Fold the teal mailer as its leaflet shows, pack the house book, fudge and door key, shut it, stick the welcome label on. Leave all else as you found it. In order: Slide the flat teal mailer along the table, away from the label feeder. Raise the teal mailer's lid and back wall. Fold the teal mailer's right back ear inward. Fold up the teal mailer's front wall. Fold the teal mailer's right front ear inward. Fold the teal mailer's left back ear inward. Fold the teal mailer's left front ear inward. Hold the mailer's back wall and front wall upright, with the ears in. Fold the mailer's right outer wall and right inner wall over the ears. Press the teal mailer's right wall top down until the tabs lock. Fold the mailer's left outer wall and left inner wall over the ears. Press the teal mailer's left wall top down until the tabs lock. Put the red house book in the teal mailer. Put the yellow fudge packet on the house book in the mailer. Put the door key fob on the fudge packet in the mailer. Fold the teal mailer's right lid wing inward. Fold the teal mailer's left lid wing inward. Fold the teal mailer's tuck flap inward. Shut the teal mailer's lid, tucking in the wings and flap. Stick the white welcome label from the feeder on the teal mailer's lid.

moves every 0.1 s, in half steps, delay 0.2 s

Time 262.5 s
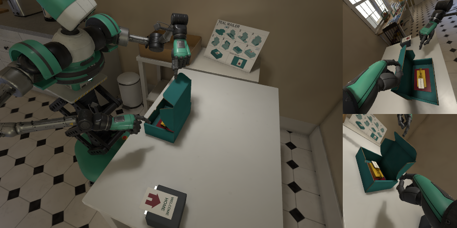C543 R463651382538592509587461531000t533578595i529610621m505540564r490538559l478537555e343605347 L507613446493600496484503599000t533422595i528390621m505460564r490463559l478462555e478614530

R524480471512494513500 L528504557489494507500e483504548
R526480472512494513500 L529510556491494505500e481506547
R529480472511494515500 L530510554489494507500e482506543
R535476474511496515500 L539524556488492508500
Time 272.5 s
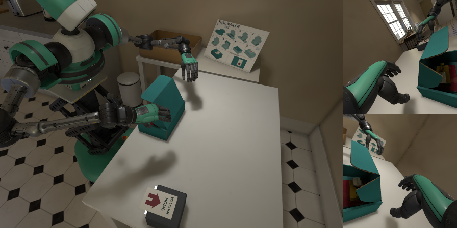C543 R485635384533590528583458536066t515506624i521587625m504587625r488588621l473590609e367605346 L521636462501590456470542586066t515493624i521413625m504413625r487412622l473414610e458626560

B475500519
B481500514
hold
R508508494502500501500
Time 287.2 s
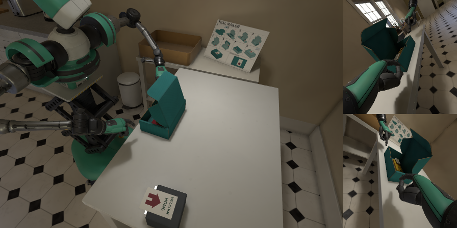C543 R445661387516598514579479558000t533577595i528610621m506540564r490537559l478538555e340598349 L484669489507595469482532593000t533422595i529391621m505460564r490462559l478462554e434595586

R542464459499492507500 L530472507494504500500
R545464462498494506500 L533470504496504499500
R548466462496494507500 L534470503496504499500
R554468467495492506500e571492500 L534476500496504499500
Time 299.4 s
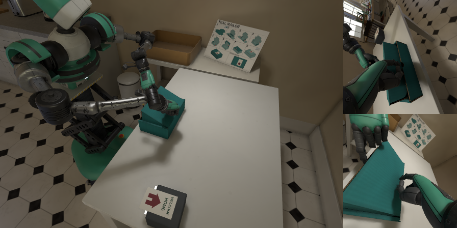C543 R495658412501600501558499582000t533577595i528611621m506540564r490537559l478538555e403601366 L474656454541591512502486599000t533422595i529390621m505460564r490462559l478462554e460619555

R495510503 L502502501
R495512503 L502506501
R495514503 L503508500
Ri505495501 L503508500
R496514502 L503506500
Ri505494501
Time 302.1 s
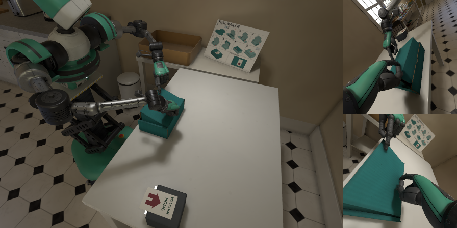C543 R495659412501600502558497582000t533577595i530610621m506540564r490537559l478538555e403601366 L483651466504598483474517595000t533422595i529390621m505460564r490462559l478462554e447608576

L497502500500498500500
R498510499 L496508502
R498496499i500492503 L492516504
R496478499496500502500 L492522504
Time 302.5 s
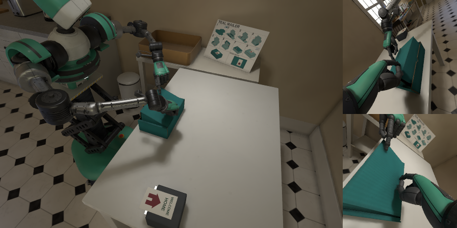C543 R495659412501600502558498582000t533577595i529610621m506540564r490537559l478538555e403601366 L483651466505598483474517595000t533422595i529390621m505460564r490462559l478462554e447609576

R488466495498508499500 L492526504
R478462489501518496500i500502499 L492526504
R461468478505526494500i500506498 L492528504
R446470468506528492500i500506498e422474447 L493530502
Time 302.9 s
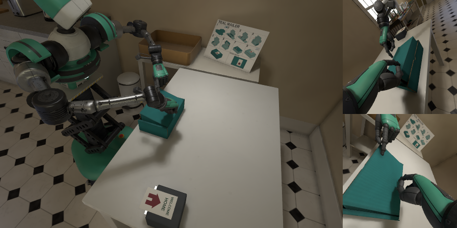C543 R493654412501600501560498580000t533577595i529603624m506540564r490537559l478538555e402599365 L482656467505598483474518595000t533422595i529389621m505460564r490462559l478462554e446609577

R431474452506528492500e403476445 L494528500
R424474444508528494500i500502499e395482451 L496524502i500502501
R429482445507524495500 L497516500
R441488453505518497500 L500508500
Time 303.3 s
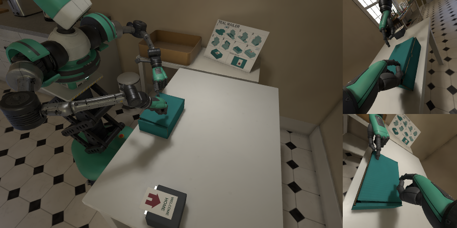C543 R482648404507600504575492566000t533577595i529609622m506540564r490537559l478538555e387595355 L481661467505598483473518595000t533422595i529389621m505460564r490462559l478462554e445610577

R447492458504514498500 L500506500
R451492462504512498500 L502508501i501502500
R469494474501508498500 L500510500
L499510502
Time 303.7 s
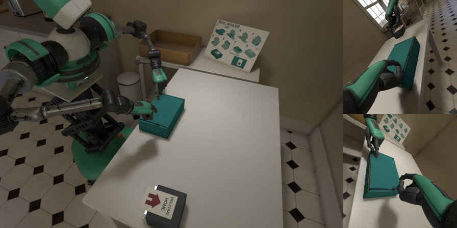C543 R470646395511599507582487555000t533577595i529610621m506540564r490537559l478538555e368594349 L480663467505598483474518595000t533422595i529389621m505460564r490462559l478462554e445610577

R500500500 Li500503501
hold
hold
hold
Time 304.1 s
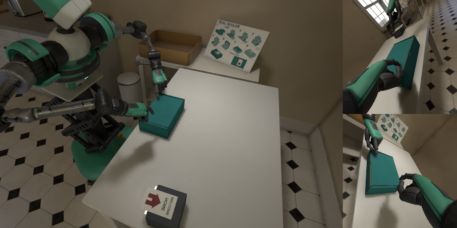C543 R467645392512599507584486553000t533577595i529610621m506540564r490537559l478538555e363594348 L480664467505598483474518595000t533422595i529390621m505460564r490462559l478462554e445611577

Rt500499502i499500501m500500501 L500500500
Rt499485515i498499502m500498513
Rt494456530i496497502m499510540r500500501l500500501
Rt489429527i496496502m500541556r500502505l500501503 Li500503502
Rt486430512m500564544r500501505l501500503 Li499503502
Rt488452499i498498501m501555519
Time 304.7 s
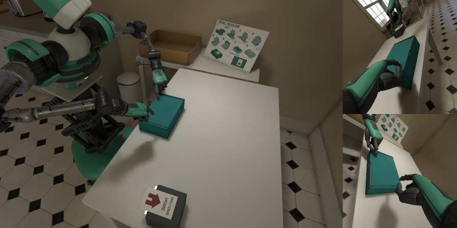C543 R467645392512599507584486553000t531561611i527609623m506538581r490537559l478538555e363594348 L480664467505598483474518595000t533422595i529390621m505460564r490462559l478462554e445611577

Rt493477496m502529502r500501502l501500501 Li499502501
Rt497491498m501510499 Li500501500
Rl500501501 Li500502500
Rr500501501 Li500501500
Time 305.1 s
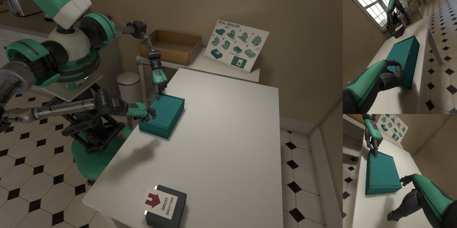C543 R467645392512599507584486553096t516491624i524606624m506603625r490539564l479538558e363594348 L480664467505598483474518595000t533422595i529391622m505460564r490462559l478462554e445611577

Rr500501501l500501501 Li500502500
Rr500501501
Rt499505501i500496501m500498500
R494496482503506490500t499511501i500490501m500492500 L500488500i499502501
R486492457506512477500t500515501i500486501m500487500 L500470500
R479492438509518468500t500513500i500488500m500487500 L504460498500506500500i500500501
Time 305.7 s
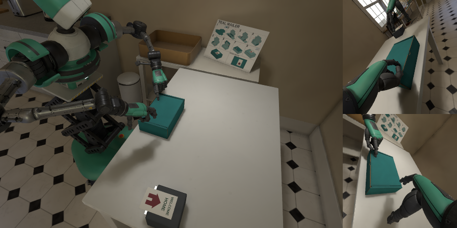C543 R467645392512599507584486553096t515489623i523605625m506606625r490540566l479539559e363594348 L480664467505598483474518595000t533422595i529391621m505460564r490462559l478462554e445611577

R478494432510518466500t500512500i500489500m500487500 L511462496501512498500i500498500
R483498431511518468500t500513500i500489500m500488500 L526466491503518500500
R485498430509518468500t500514500i500488500m500488500 L540468487503520500500i500499499
R487500434508518472500t500512500i500489500m500488500 L544474482502518501500
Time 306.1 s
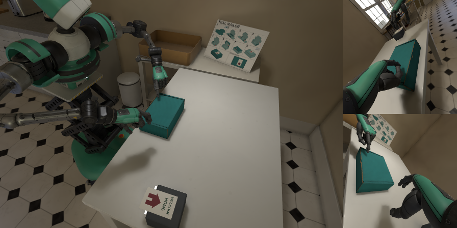C543 R465644382531594510584467543067t515506624i523588625m506590625r490540566l479539559e348596348 L481658467504598483477517596000t533422595i528391622m505460564r490462559l478462554e446609577

R489502444506514477500t500510500i500488500m500488500 L541480482502514501500e531512463
R491502451507512480500t500507500i500495500m500489500 L538484482502512501500
R494502458504510483500t500502500i500494500m500495500 L537486484502512501500
R494502469503508487500i500499500m500499500 L529492488500508500500
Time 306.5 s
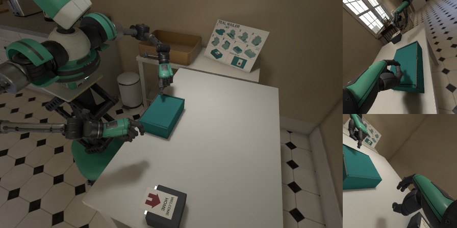C543 R463643369551586511580449530037t515522624i523573626m506574625r490540566l479539559e338597349 L490653464502599485489516598000t533422595i528390621m505460564r490462559l478462554e452613570

R497500482502504491500t501510498i500493499m500496499r500500499l500500499e492506504 L522494490500504500500
R499500486501502493500t500502500i500498500m500498500r499500500l501500500e495510503 L516496493501504498500
R502500488500502494500t501509498i500494499m500495499r500500499l500500499e497518503 L516496493
R502500488501502493500t499497501i500502500m500501501r500500501l500500501e493530505 L516494493500504500500e505498491
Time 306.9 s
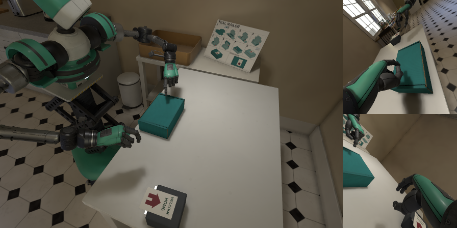C543 R462643362559580510576440524027t515526624i523568625m506568625r490540566l479539559e335598350 L496651461500599485495515599000t533422595i528390621m505460564r490462559l478462554e456615564

R497504485504504493500e489538507 L516498493500504500500e509504484
R495500478504506493500e484536510 L518496491500504500500e510504482
R493502474502506491500t500498500 L516498493500504500500
R495502478501504493500 L515496492500504500500
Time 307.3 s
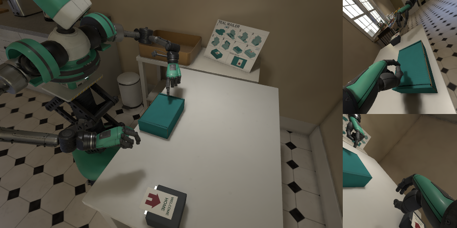C543 R463643360562577510574437523023t515528624i523566625m506567625r490540566l479539560e334602351 L499650460500599485498515599000t533422595i528390621m505460564r490462559l478462554e458615561

R497500476502504491500 L515494492
R492508444504510485500e486570522 L511496496500502500500
R489518410506514477500e489614541
R488526406506514477500e500620547 L500500500
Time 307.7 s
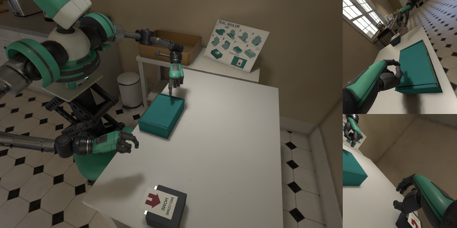C543 R462643355567574509572433519026t515527624i523568625m506567626r490540566l479539560e331608353 L503650458500599486500514599000t533422595i528390621m505460564r490462559l478462554e460616557

R492522425505510481500e515600544
R493520440504508485500e523584541
R496518439504510485500e535578542
R498530433505512481500e551584551
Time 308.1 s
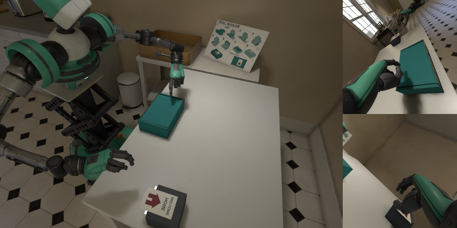C543 R460647338578563506562422510026t515526624i523568625m506567626r490540566l479539560e331629361 L503650458500599486501514599000t533422595i528390621m505460564r490462559l478462554e460616556

R507538430506514477500e570578551
R515544448505512481500
R524538468503508487500
R526536485
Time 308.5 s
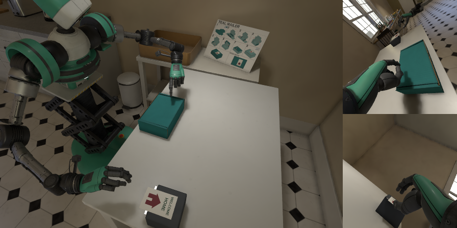C543 R460652325585552502552415503026t515526624i523568625m506567626r490540566l479539560e341645370 L503650458500599486501514599000t533422595i528390621m505460564r490462559l478462554e460616556

R524534494
R514522499
R506508500
hold
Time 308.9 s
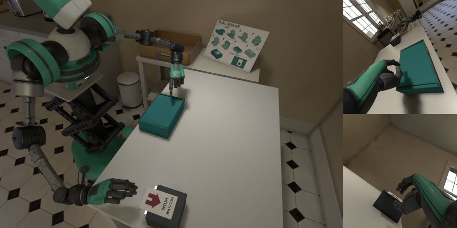C543 R465660320588547500547412500026t515526624i523568625m506567626r490540566l479539560e352650374 L503650458500599486501514599000t533422595i528390621m505460564r490462559l478462554e460616556

R500498500
R503498500
R515502494
R529506490
R534506487
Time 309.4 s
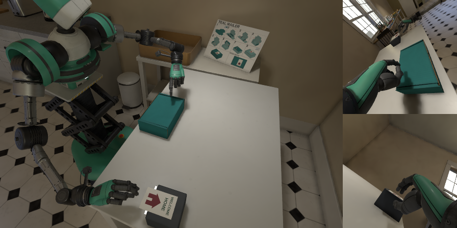C543 R466661320588547499547412500026t515526624i523568625m506567626r490540566l479539560e353650374 L503650458500599486501514599000t533422595i528390621m505460564r490462559l478462554e460616556

R533502489
R526498491
R521498494
R512498495
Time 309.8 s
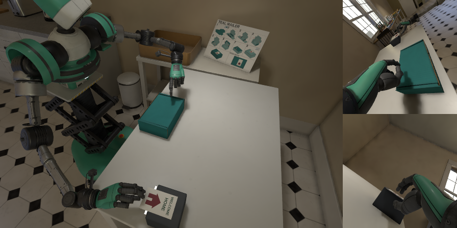C543 R473662318588547500547412500026t515526624i523568625m506567626r490540566l479539560e361649373 L503650458500599486501514599000t533422595i528390621m505460564r490462559l478462554e460616556

hold
hold
hold
hold
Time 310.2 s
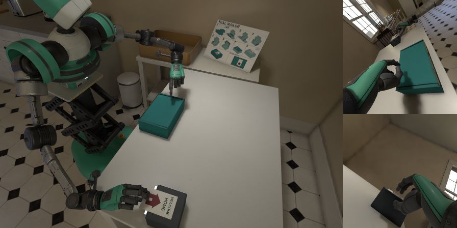C543 R476662317588547500547412500026t515526624i523568625m506567626r490540566l479539560e365648372 L503650458500599486501514599000t533422595i528390621m505460564r490462559l478462554e460616556

hold
R498500499
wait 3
R500500500t500505500i500496500m500495500
hold
Ri500496500m500494500
Rt500504500i500496500m500494500
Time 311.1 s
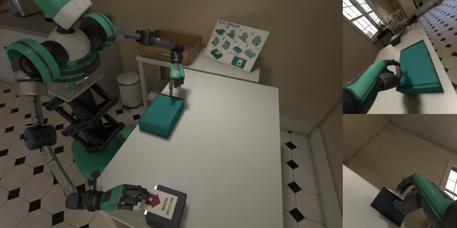C543 R475662317588547499547412500021t515529624i523566625m506565626r490540566l479539560e364648372 L503650458500599486501514599000t533422595i528390621m505460564r490462559l478462554e460616556

Rt500504500i500496500m500494500
Rt500504500i500496500m500494499
Rt500504500i500495500m500494499
Rt500504500i500495500m500495500
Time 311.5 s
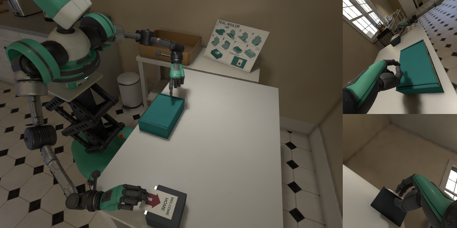C543 R475662317588547499547412500010t515534624i524561625m506557626r490540566l479539560e365648372 L503650458500599486501514599000t533422595i528390621m505460564r490462559l478462554e460616556

Rt500504500i500495500m500500499
Rt500504500i500495500m500501499
Rt500504500i500495500
Ri500498499
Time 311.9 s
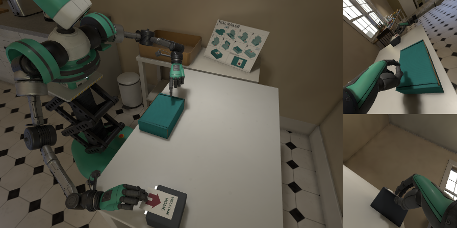C543 R475662317588547499547412500002t515538624i524555626m506555625r490540566l479539560e365648372 L503650458500599486501514599000t533422595i528390621m505460564r490462559l478462554e460616556

Rt500504498i499497498m500498499r500500499l500500499
Rt500509496i498495497m500496498r500500497l500500497
Rt501511496i498493498m499494498l501500497
Rm499495498r500500497
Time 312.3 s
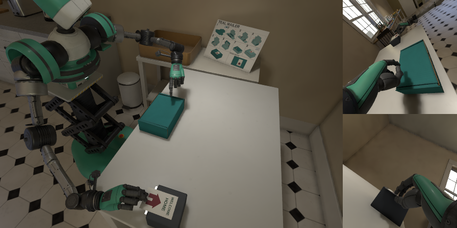C543 R475662317588547499547412500001t515540624i524555626m507556625r490540566l478539559e364648372 L503650458500599486501514599000t533422595i528390621m505460564r490462559l478462554e460616556

Rr500500497l501501497
Rr500500497
Ri499494497r500500497l500500498
R497494500r500500497l500500498
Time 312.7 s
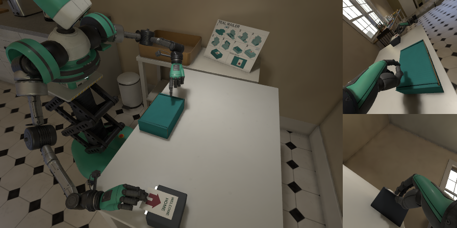C543 R475662317588547499547412500000t515540624i524554626m506555625r490540561l479540555e365648372 L503650458500599486501514599000t533422595i528390621m505460564r490462559l478462554e460616556

R496484502l500500498
R493472502t501509497r500501498l500501498e475496492
R492460504e472494490
R489450504e471492488
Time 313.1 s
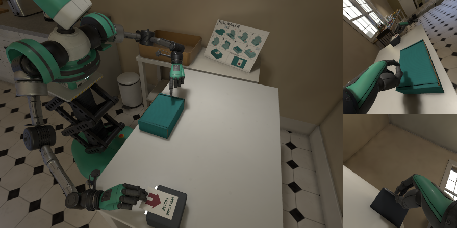C543 R475661317588547499547412500000t515541624i524554625m506554624r490540558l479540553e364648372 L503650458500599486501514599000t533422595i528390621m505460564r490462559l478462554e460616556

R492444504r499501499l500501499e473490488
R492436504e467484483
R489422504
R485422508r500501499
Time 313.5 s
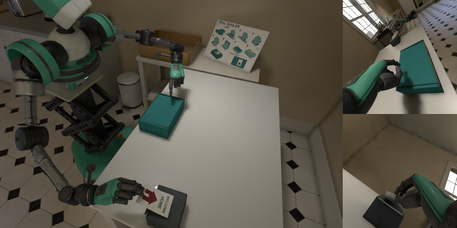C543 R473651317588547499547412500000t515542624i524553625m506554624r490542557l478541552e358646370 L503650458500599486501514599000t533422595i528390621m505460564r490462559l478462554e460616556

R483442514501502498500
R487468534
R495484559501502498500
R501492574501502498500e460508516
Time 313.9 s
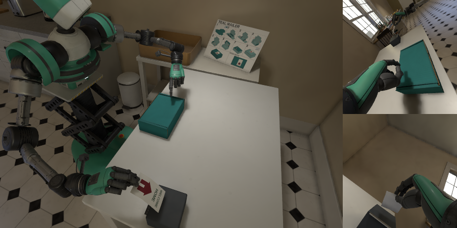C543 R470638319588547499547412499000t515542624i524553625m506554624r490542556l478542551e351642366 L503650458500599486501514599000t533422595i528390621m505460564r490462559l478462554e460616556

R504496574501502498500e466508513
R505496569501502498500e474506512
R507498566501502498500
R509496567501502498500
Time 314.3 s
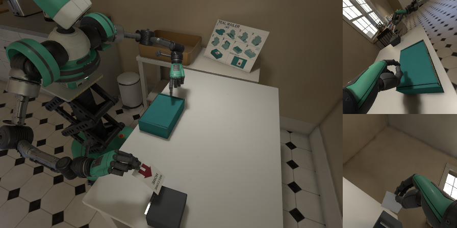C543 R470636333588547498547412498000t515542624i524553625m506554624r490542556l478542551e343644368 L503650458500599486501514599000t533422595i528390621m505460564r490462559l478462554e460616556

R508498572
R509498576
R509498576501502498500
R509500573
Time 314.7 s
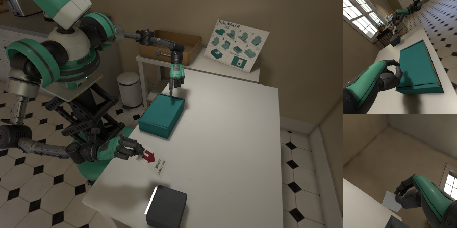C543 R472635347589546497546411496000t515542624i524553625m506554624r490542556l478542551e339645371 L503650458500599486501514599000t533422595i528390621m505460564r490462559l478462554e460616556

R509498570
R509498567
R506498568503502500500
R507500576e505500497
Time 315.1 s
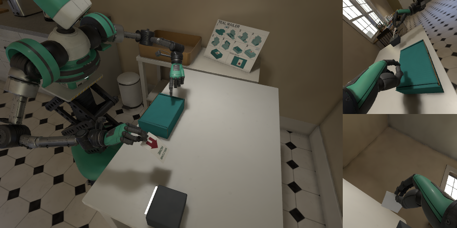C543 R474635362589546496546411495000t515542624i524553625m506554624r490542556l478542551e337645371 L503650458500599486501514599000t533422595i528390621m505460564r490462559l478462554e460616556

R508500590501502498500m500495498e513508503
R510502600501502498500e521516510
R509500604503502500500e524520515
R508502603503502500500
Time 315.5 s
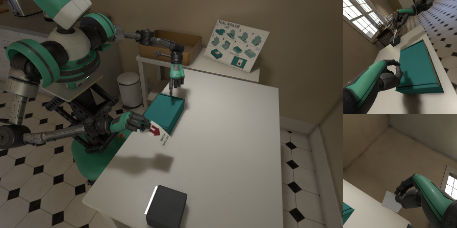C543 R476635379589545495545411493000t515542624i524553625m506554624r490542556l478542551e338645370 L503650458500599486501514599000t533422595i528390621m505460564r490462559l478462554e460616556

R507504600503504500500
R507506597
R508506596501502498500
R508508593501502498500e532542558
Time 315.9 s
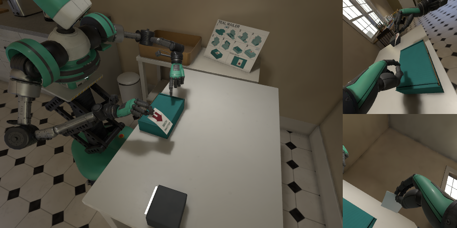C543 R477636399589545494545411490000t515542624i524553625m506553624r490542556l478542551e344650375 L503650458500599486501514599000t533422595i528390621m505460564r490462559l478462554e460616556

R508510593503504500500e530542567
R507510592e527538567
R506510589501502498500
R505510569
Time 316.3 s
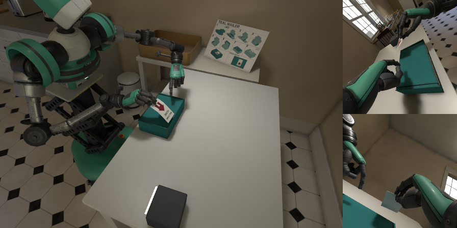C543 R479638419589545492544411488000t515542624i524553625m506553624r490542556l478542551e350658386 L503650458500599486501514599000t533422595i528390621m505460564r490462559l478462554e460616556

R502504535
hold
Ri499496499
hold
